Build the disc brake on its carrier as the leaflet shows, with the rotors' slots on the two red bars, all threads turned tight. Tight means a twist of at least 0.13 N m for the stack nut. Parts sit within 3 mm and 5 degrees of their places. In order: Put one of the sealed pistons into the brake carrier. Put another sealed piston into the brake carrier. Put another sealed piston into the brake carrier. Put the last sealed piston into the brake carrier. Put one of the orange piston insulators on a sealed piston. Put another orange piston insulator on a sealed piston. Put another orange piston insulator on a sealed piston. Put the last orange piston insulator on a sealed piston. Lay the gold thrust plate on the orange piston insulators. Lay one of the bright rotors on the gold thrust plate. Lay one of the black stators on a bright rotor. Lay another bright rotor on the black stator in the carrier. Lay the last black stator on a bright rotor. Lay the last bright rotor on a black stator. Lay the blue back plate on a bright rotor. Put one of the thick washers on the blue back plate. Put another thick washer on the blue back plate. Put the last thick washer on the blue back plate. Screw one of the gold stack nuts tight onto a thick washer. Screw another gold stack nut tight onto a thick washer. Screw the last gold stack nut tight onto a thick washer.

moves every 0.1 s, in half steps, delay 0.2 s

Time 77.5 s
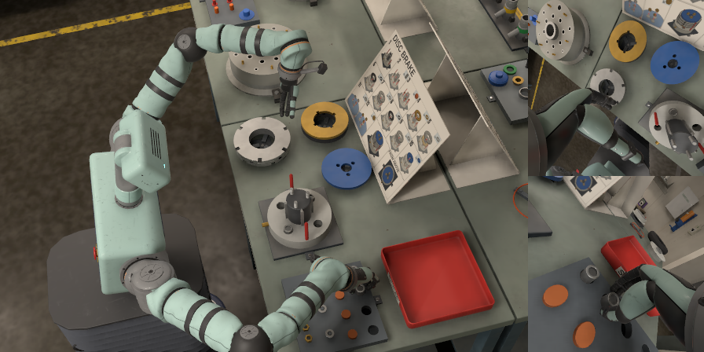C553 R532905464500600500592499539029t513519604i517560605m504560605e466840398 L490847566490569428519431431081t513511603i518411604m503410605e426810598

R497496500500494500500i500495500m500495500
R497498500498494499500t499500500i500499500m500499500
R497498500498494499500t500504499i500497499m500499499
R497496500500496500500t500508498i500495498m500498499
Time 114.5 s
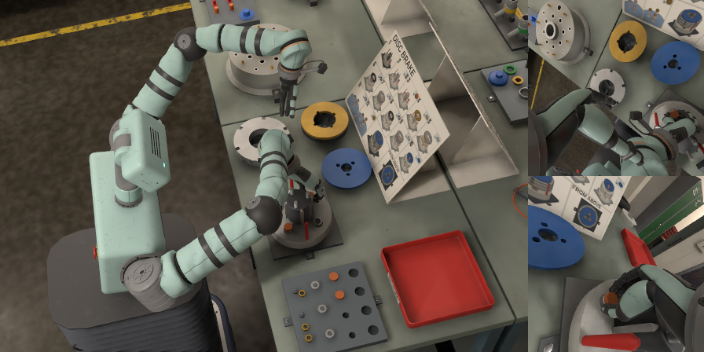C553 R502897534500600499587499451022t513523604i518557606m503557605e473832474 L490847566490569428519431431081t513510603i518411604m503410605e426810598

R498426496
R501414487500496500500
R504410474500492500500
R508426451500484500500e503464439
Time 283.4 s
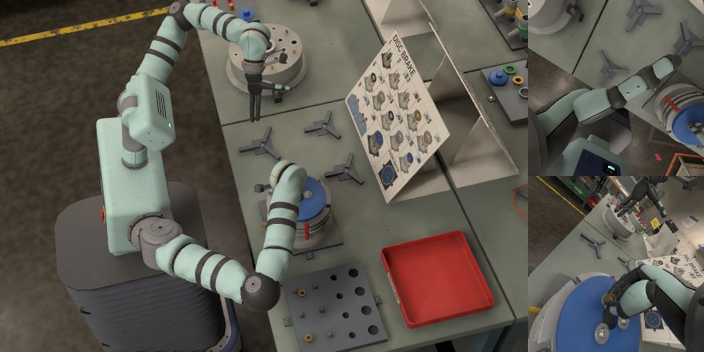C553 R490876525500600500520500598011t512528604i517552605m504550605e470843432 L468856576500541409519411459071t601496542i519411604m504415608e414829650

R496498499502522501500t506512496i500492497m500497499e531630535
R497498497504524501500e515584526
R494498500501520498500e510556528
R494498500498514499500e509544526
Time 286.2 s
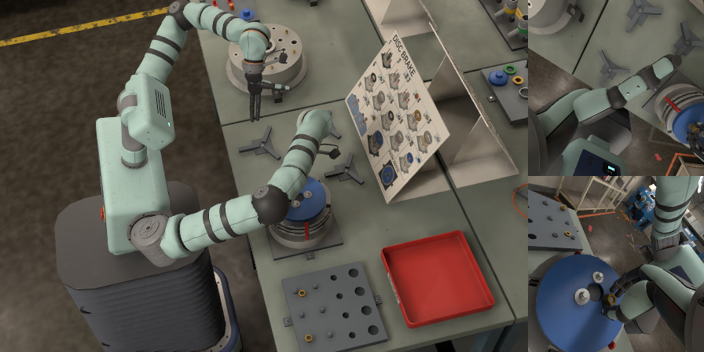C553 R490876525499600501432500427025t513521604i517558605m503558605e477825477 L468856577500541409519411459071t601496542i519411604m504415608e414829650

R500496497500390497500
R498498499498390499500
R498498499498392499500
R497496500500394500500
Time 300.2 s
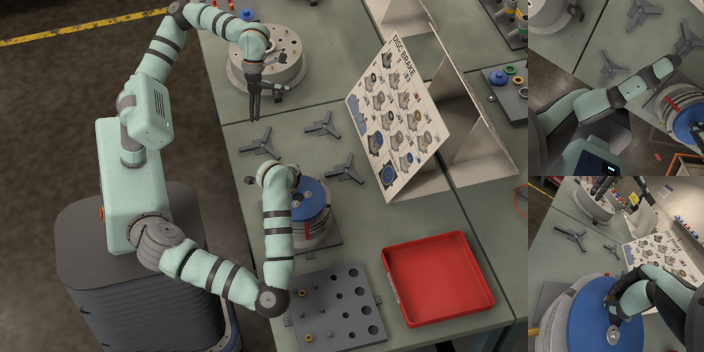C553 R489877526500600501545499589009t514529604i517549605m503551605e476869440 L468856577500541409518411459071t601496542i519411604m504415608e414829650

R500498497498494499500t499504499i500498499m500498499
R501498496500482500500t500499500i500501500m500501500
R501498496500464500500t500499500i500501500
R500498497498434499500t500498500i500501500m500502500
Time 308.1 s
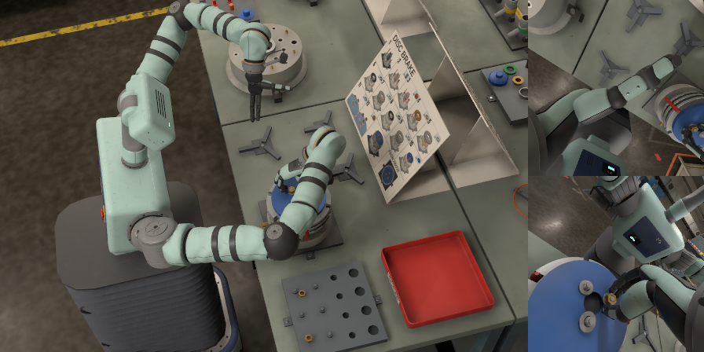C553 R490877525500600501400500494023t512521604i518556605m504557606e482839465 L468856577500541409519411459071t601496542i519411604m504415608e414829650

hold
hold
R498498496500500500500
hold
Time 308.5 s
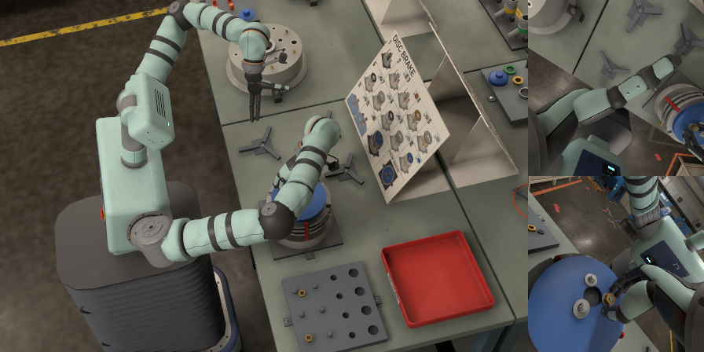C553 R490877525500600500406500466025t513520604i518558605m504558606e480832471 L468856577500541409518411459071t601496542i519411604m504415608e414829650

hold
R497496500501496498500t500502500i499498500m500496499
R498498499500494500500t500507500i499492500m500494499
R497498497500498500500t500510501i500494501
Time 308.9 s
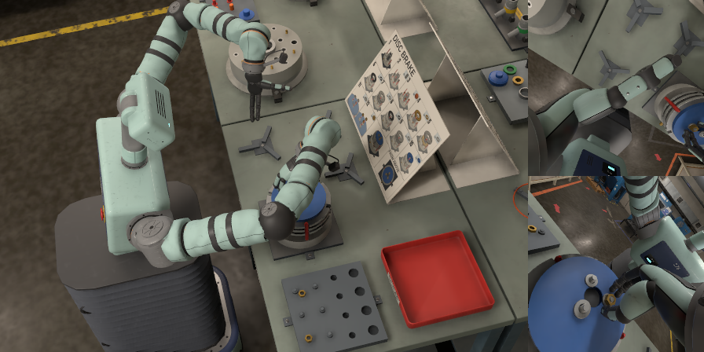C553 R490877525500600500406500466025t513520604i518558605m504558606e480832471 L468856577500541409519411459071t601496542i519411604m504415608e414829650

R497498497500502500500t500506500i500495500m500495500
R498498499500504500500t500498500i500500499m500496500
R498498499500504500500t500500499i500498499m500498500
R497498497500504500500t501514496i499489497m500498499
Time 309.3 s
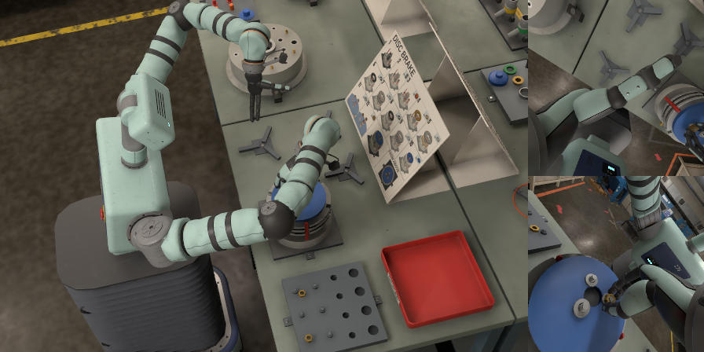C553 R490877525500600500407500464014t513526605i518553606m504552605e480832471 L468856577500541409519411459071t601496542i519411604m504415608e414829650

R496498499500508500500t503526491i499482494m500494497
R497498500500524500500t503525491m500493497
R497498500501546498500t503525490i499483493m500493497
R497498500501572498500t502526488i498482492m501492496
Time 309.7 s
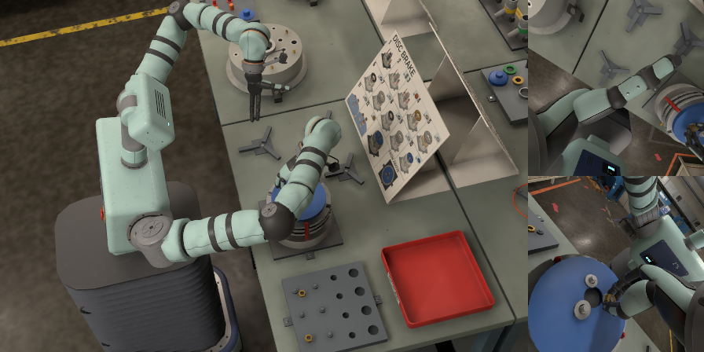C553 R490877525500600500405500468010t513527604i518550605m503551605e480833471 L468856576500541409519411459071t601496542i519411604m504415608e414829650

R497498500500594500500t503527487i498481491
R499498502502604501500
R500498503503606500500t502526488m500491496
R503500505503608500500
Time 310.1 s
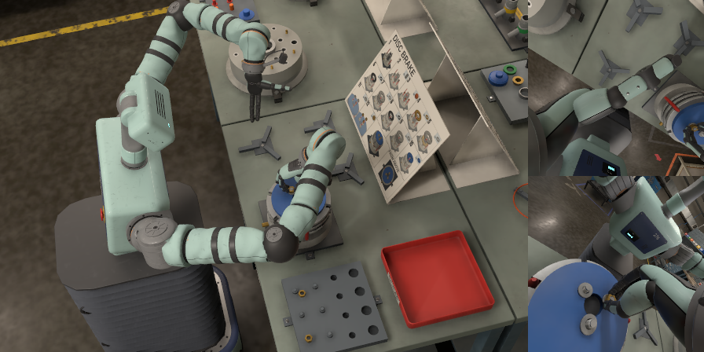C553 R490877525501600499402501519010t514529604i515551605m504552605e482843460 L468856576500542409518411459071t601496542i519411604m504415608e414829650

R505500507502606501500
R508498507502588501500t504525489i502483493
R509498508501570498500
R510498506501564498500m500491496
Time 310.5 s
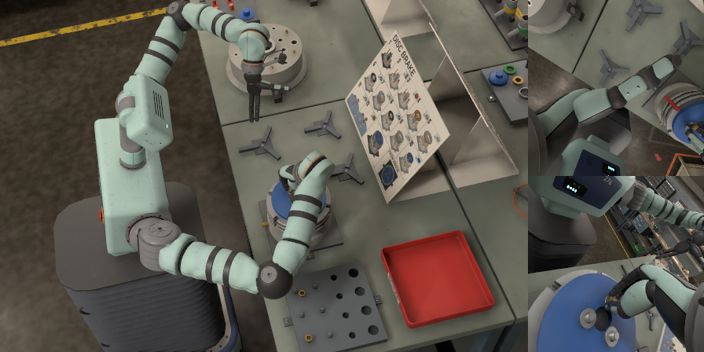C553 R489877524500600500438501578009t511529604i515549605m503553605e477853443 L468856576500542409518411459071t601496542i519411604m504415608e414829650

R512498505501564498500
R513498503501560498500t510524491i500488495
R514498502501552498500t511522491i500489495
R513498501500540497500t511521492i499490496m501492497
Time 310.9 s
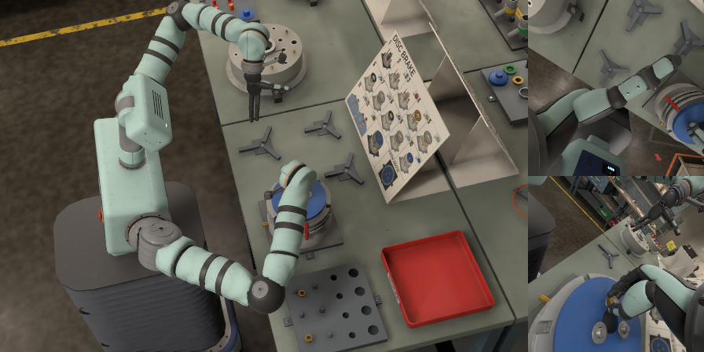C553 R488877525499600500492500600008t504528603i517546604m503554605e474853435 L468856576500542409518411459071t601496542i519411604m504415608e414829650

R513498501500528497500t507520492i498492496
R514498499500516497500t505520492i498492496
R513498498
hold
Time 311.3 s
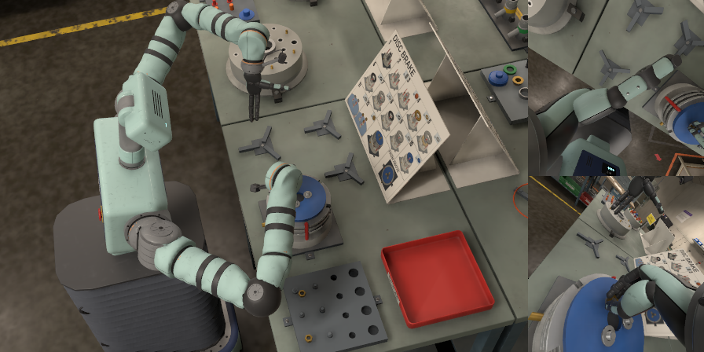C553 R488877525500600500523500597007t510529604i518545604m504553605e472852433 L468856577500541409518411459071t601496542i519411604m504415608e414829650

hold
R511498496500498500500t502512497i500494498m500496499
R511498496500496500500t500500499i500499500m500499500
R510498498500496497500t500499500i500501500m500501500
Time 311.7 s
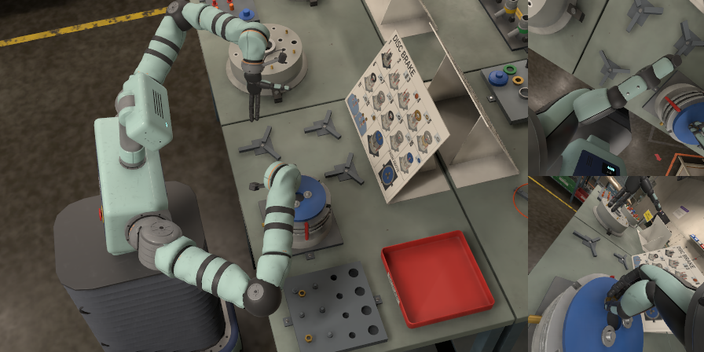C553 R489877525500600500525500597008t511529604i517546604m504553605e472851433 L468856577500541409518411459071t601496542i519411604m504415608e414829650

R507500498500494497500t499499500i499501500m500502500
R504500498498484499500t499499500i499501499m500503500
R500498500498470499500t499499499i499501499m500504500
R498498499498444499500t500495499i499506499m500505500
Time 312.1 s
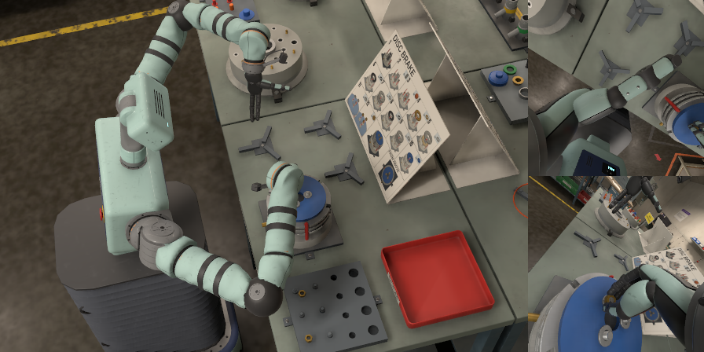C553 R490877526500600501522499598014t512525605i518550605m504553605e472852433 L468856577500541409519411459071t601496542i519411604m504415608e414829650

R500498497498418499500t500495499i500508500m500503500
R500498497500406500500t501496500i500508500m500501500
R498498499500410500500t501499501i500503501
R497496500500424500500
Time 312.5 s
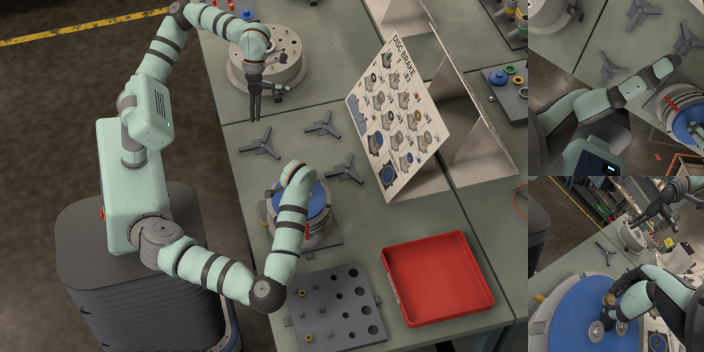C553 R490877525500600500481500598023t512521604i517555604m504558605e475853437 L468856576500541409519411459071t601496542i519411604m504415608e414829650

R497496500500444500500
R496496499500470500500t500501500
hold
R498498499498498499500
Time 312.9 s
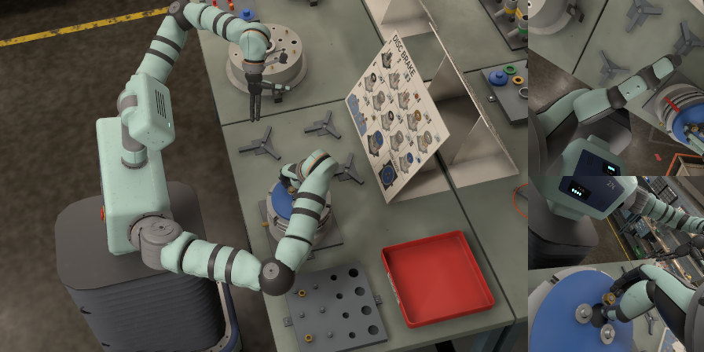C553 R490877525500600501431499572026t512520605i517558605m504558605e479851446 L468856576500541409519411459071t601496542i519411604m504415608e414829650

R498498499
hold
hold
R497492500500486500500t500499500i500501500m500501500
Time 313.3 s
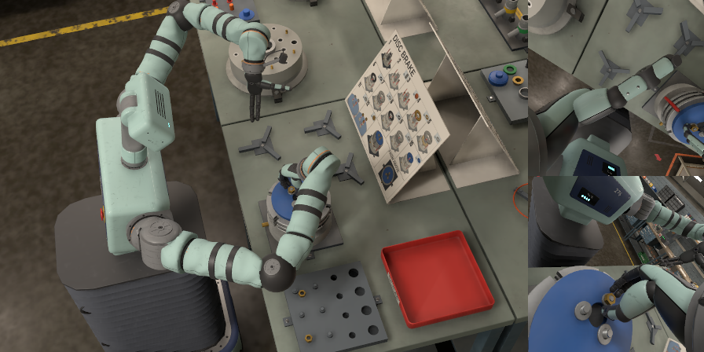C553 R490877525500600500428500569025t513520605i517558605m504558605e479850448 L468856576500541409519411459071t601496542i519411604m504415608e414829650

R497484497500472500500
R499474486500456500500
R501470472500442500500m500501500
R502468449498430499500
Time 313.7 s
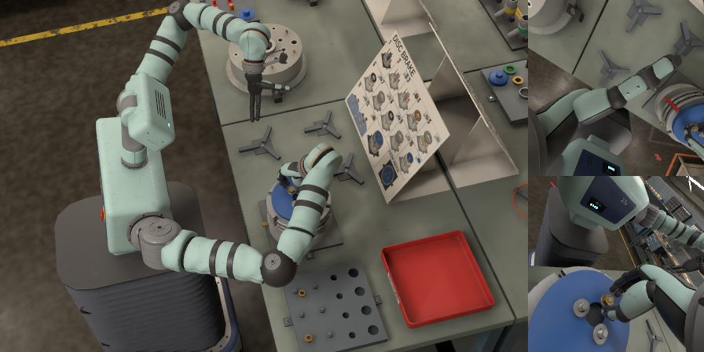C553 R490875525500600500418500557027t512520605i517559605m504559605e480849450 L468856576500541409519411459071t601496542i519411604m504415608e414829650

R505470425498422499500
R506482402500420500500
R506494386498420499500
R507508382498420499500e454414473
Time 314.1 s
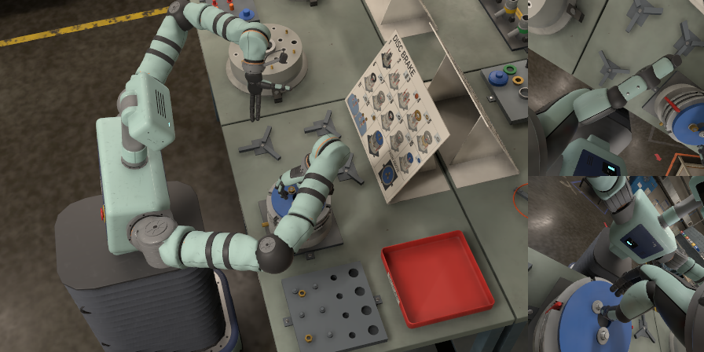C553 R492869512500600501400500506027t512519605i517559605m504560605e479837452 L468856577500541409519411459071t601496542i519411604m504415608e414829650

R509518380497420500500e450420475
R507526379497418500500e453442469
R507536382496418499500e457470458
R509542383497418497500
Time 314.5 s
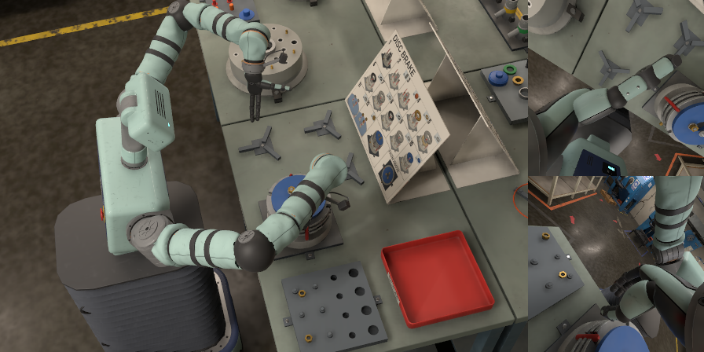C553 R494873486500600502414501448027t512519605i517559605m504560605e469821445 L468856576500541409519411459071t601496542i519411604m504415608e414829650

R509546383498418499500
R508546385497418500500
R506546386497418497500
R507548392497418497500e431550408
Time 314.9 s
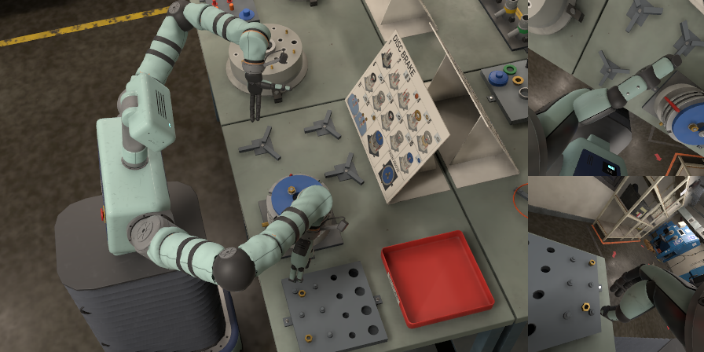C553 R496882461500600502460501408027t512519605i517559605m504560605e458818432 L468856576500541409519411459071t601496542i519411604m504415608e414829650

R507548400498418499500e424570410
R506544417498426499500e421570423
R503536436498438496500
R500526460498454496500
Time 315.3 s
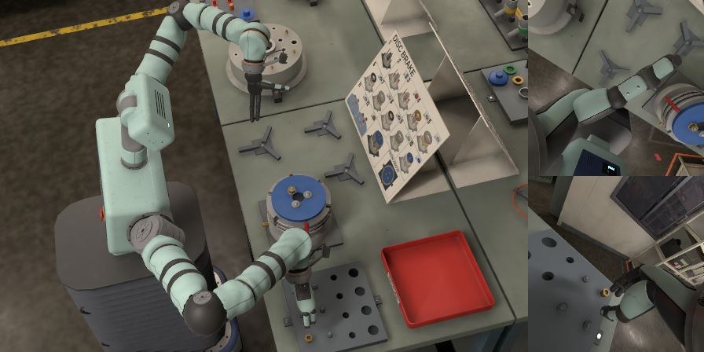C553 R498893438499600501520501402027t512519605i517559605m504560605e443828413 L468856576500541409519411459071t601496542i519411604m504415608e414829650

R499516480498468499500
R498506493498484499500
hold
hold
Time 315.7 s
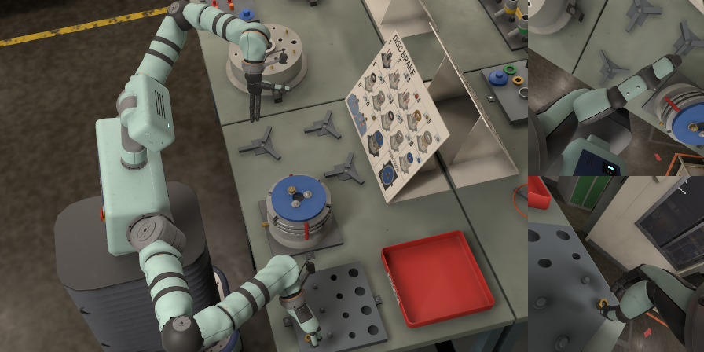C553 R498899430500600500549500413027t512519605i517559605m504560605e430837404 L468856576500542409519411459071t601496542i519411604m504415608e414829650

hold
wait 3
R497496503
hold
hold
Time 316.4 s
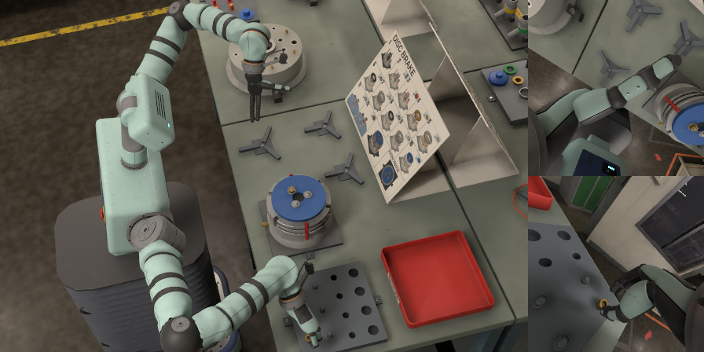C553 R498899430500600500550500413027t512519605i517559605m504560605e430838404 L468856576500542409519411459071t601496542i519411604m504415608e414829650

hold
R497502500t500503500i500498500m500499500
R494510500t501508498i500495499m500497499
R494516500t500503500i500498500m500499500
R494520500t500499500i500501500m500499500
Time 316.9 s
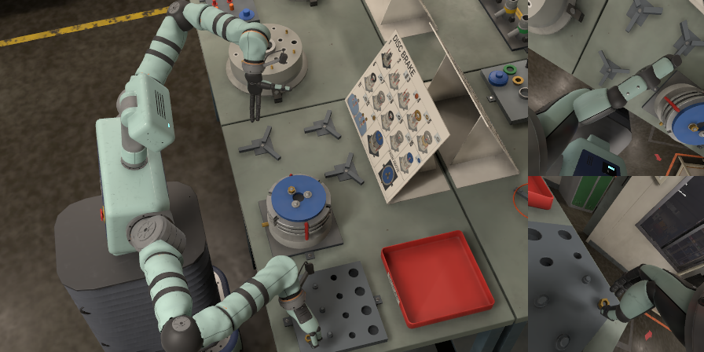C553 R498900431500600500550500413025t513521605i517558605m504559605e430838404 L468856576500542409519411459071t601496542i519411604m504415608e414829650

R496516502
R499508502i500501500
hold
R497498500
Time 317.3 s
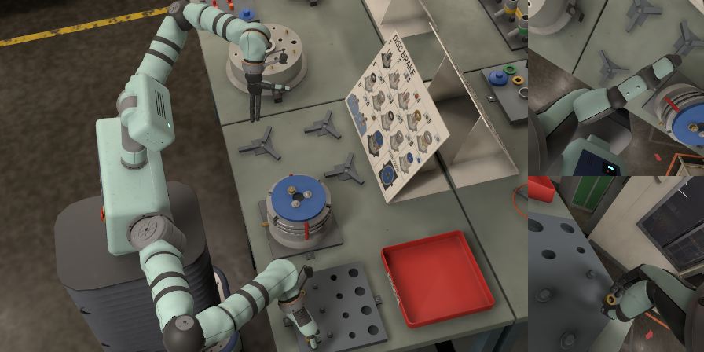C553 R498904431500600500550500413023t513522604i517558605m504558605e431838405 L468856576500542409519411459071t601496542i519411604m504415608e414829650

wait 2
R497496500500498500500t500502500i500498500m500497500
R497496500500496500500t500505500i500495500m500495500
R497496500500494500500m500495500
R497496500500494500500t500504500i500495500m500495500
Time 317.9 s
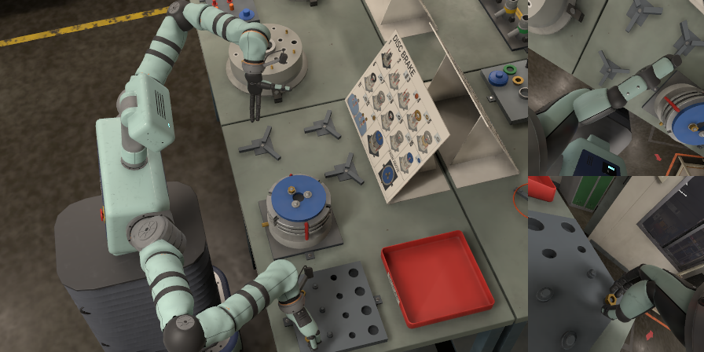C553 R498905431500600500550500414023t513522604i517557605m504557605e431838405 L468856576500542409519411459071t601496542i519411604m504415608e414829650

R497496500500494500500t500501500i500499500m499500500
R497496500500494500500t500504499i500497499m500499499
R499492502t501508498i500496499m500498499
R499486502t500504498i500498499m500499499
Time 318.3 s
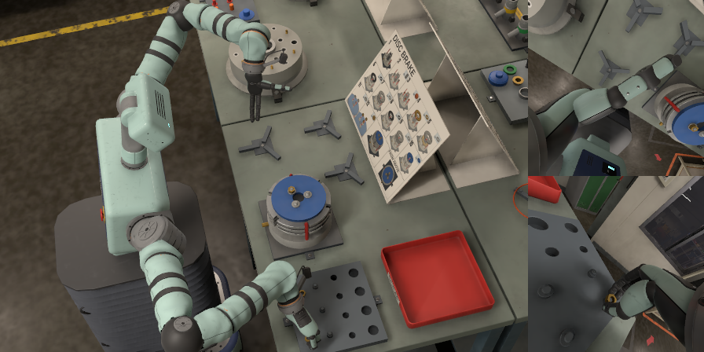C553 R498905431500600500554500416014t513526605i517553605m503552605e430838404 L468856576500542409519411459071t601496542i519411604m504415608e414829650

R496476502t500504499i500497499m500498500
R496468505500498500500t500505499i500496499m500498499
R498460514500492500500
R499452528500486500500t501507498i500496499m500497499
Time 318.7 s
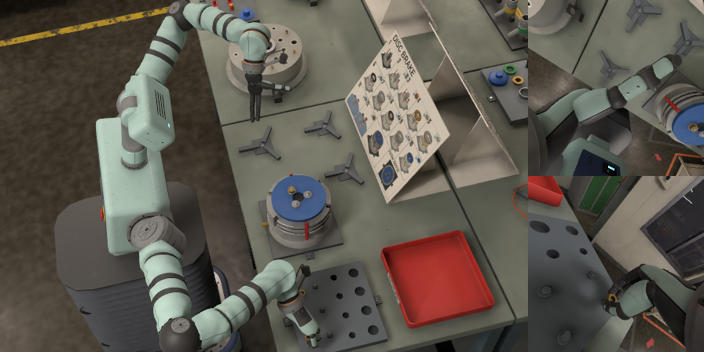C553 R497902431500600500555500417012t513527604i518552605m503553605e428838404 L468856576500542409519411459071t601496542i519411604m504415608e414829650

R499450552500474500500
R499450571500462500500i500496499m500496499
R499450589500454500500t500507498i500495499
R500450603500448500500t500508498
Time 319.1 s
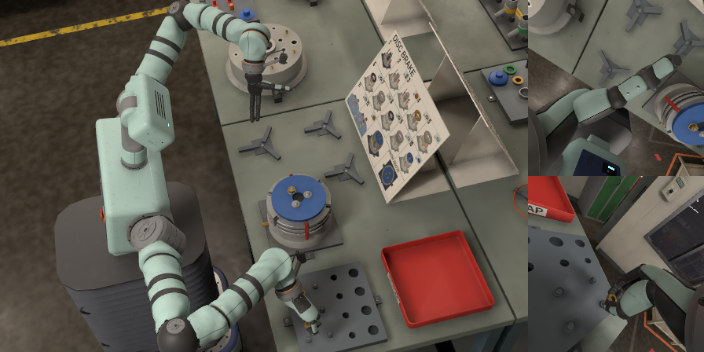C553 R498893437500600500565500424011t513528604i518551605m503552605e428838404 L468856576500542409519411459071t601496542i519411604m504415608e414829650

R500450609502444501500t500510497i499494498m501496498
R501450612503442500500
R501452612501442498500i499493498m501495498
R499452611500442500500t501511497
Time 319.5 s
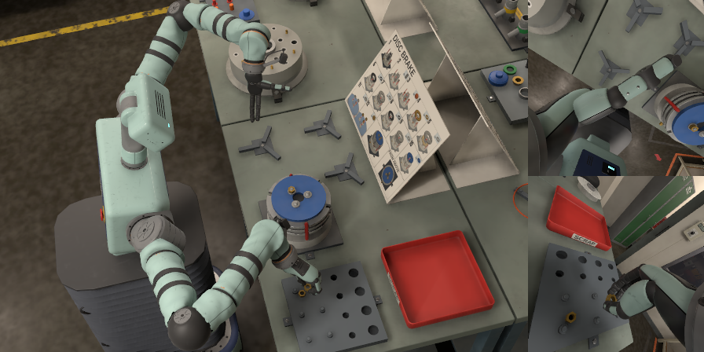C553 R498883459500600499589500454010t513528604i518550605m503552605e435832408 L468856576500542409519411459071t601496542i519411604m504415608e414829650

R499456611502440501500
R501462612503440500500
R501470615503440500500
R501480615503440500500
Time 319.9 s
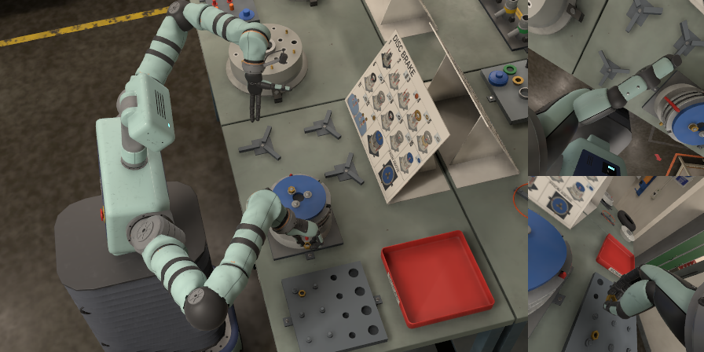C553 R499873483500600499600500496010t513528604i518550605m504552605e445825416 L468856576500542409519411459071t601496542i519411604m504415608e414829650

R501492612503442500500
R500502603503446500500
R500510582503456500500
R500514558503468500500
